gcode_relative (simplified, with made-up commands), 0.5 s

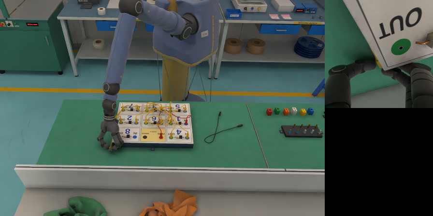R 325 -1092 8, 27 -33 -90, 93 35 15, 14, tips 0 -18 159, 15 19 160, -15 17 160. Base. Camera 1166 -1551 1194, -50 53 -68, 71 70 2

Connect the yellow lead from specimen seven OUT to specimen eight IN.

G91 G1 X0.0 Y0.0 Z0.0 A0.0 B0.0 C0.0 S8.9
M100 (thumb) 0.0 -0.9 0.2
M100 (index) 0.0 -7.0 0.2
M100 (middle) 0.0 1.1 -0.1
